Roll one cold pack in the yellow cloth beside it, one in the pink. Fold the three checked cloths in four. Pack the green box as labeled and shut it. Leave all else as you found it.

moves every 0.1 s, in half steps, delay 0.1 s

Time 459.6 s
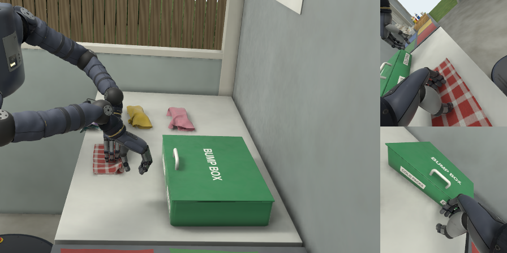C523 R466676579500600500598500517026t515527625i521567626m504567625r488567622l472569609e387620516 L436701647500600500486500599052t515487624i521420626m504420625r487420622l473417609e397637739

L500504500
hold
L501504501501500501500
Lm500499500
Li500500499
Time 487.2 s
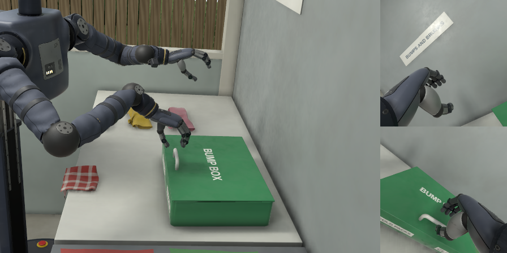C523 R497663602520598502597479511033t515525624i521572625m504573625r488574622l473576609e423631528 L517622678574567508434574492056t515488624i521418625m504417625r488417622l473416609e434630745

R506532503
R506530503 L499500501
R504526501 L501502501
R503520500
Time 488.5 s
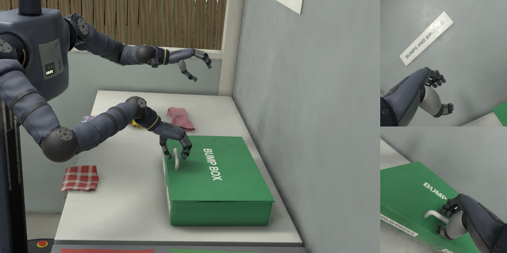C523 R499673603521598502597479511029t515525624i521569625m504569625r488569622l473573609e421636530 L517622678574567508434574492057t515489624i521417625m504417625r488416622l472415609e434629745

Rt500504500i500495500m500495500r500494500l500495500
Rt500504500i500494500m500495500r500494500l500495500
Rt500504500i500494500m500495500r500494500l500495500
Rt500504500i500494500m500495500r500494500l500495500
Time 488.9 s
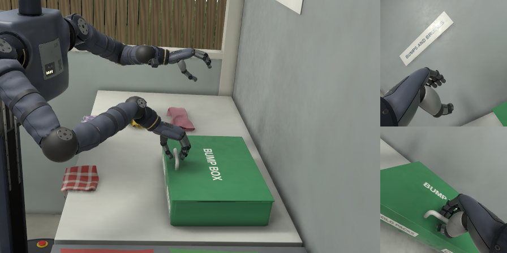C523 R499673603521598502597479511019t515529624i521562626m504563625r488562622l473567609e421636530 L517622679574567508434574492057t515489624i521417625m504417625r488416622l472415609e434629745

Rt500504500i500494500m500495500r500494500l500494500
Rt500505500i500494500m500495500r500494500l500494500
Rt500505500i500494500m500495500r500499499l500494500
Rt500505500i500494500m500495500r500500499l500494500
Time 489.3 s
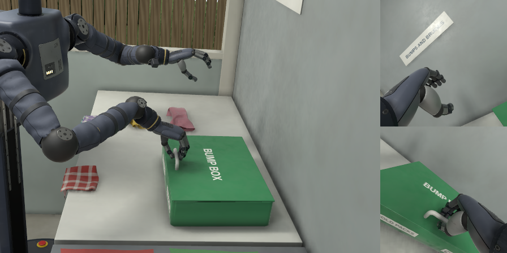C523 R499673603521598502597479511008t515534624i521556626m504557625r487557623l472560609e421636530 L517622679574567508434574492057t515489624i521417625m504417625r488416622l472415609e434629745

Rt499500500i500499499m500494500l500494500
Rt500506498i500494498m500499499r500498499l500493500
Rt501515494i499489495m501497497
R497498500t503524490i499485494m501495496r500497499
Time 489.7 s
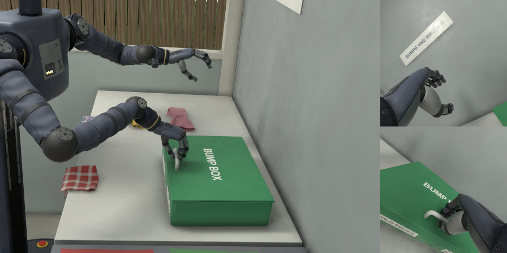C523 R499674603521598502597479511004t515535624i521554626m504554626r487557622l472553610e421636530 L517622679574567508434574492057t515489624i521417625m504417625r488416622l472415609e434629745

Rt503525489i498485493m501494496r501497499l501497499
Rm500494497r501497499
Rt502524490
Ri500486494
Rl502496499
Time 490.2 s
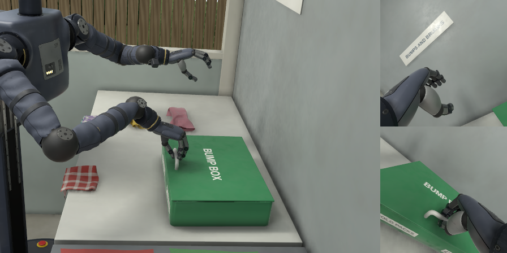C523 R499674603521598502597479512001t515537624i519553625m504554625r488556621l471552610e421636530 L517622679574567508434574492057t515489624i521417625m504417625r488416622l472415609e434629745

R499496499
R500492500
R500486500
R500480500501500501500e508486497
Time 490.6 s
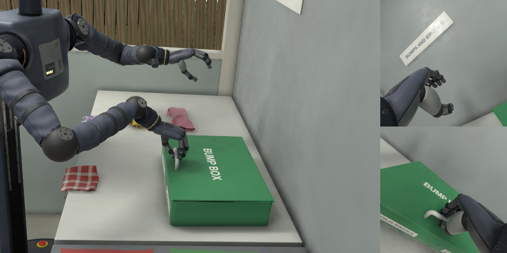C523 R499673603520598502597480512001t515537624i522552625m504553625r488556621l472552610e422636530 L517622679574567508434574492057t515489624i521417625m504417625r488416622l472415609e434629745

R501476501e510482496
R503474500
R503474500501502501500
R503472500503502503500
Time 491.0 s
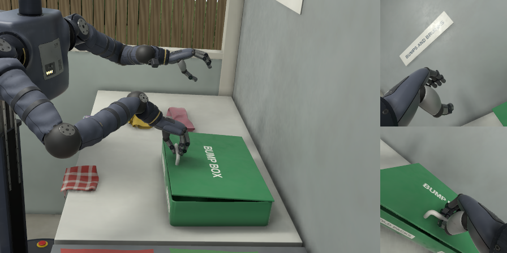C523 R500669603520598501597480512001t515537624i522552625m504553625r488556621l472552610e423633530 L517622679574567508434574492057t515489624i521417625m504417625r488416622l472415609e434630745

R504474501
R504474501t503524490m500496498r500498499l503496498
R504474501501502501500
R504476501
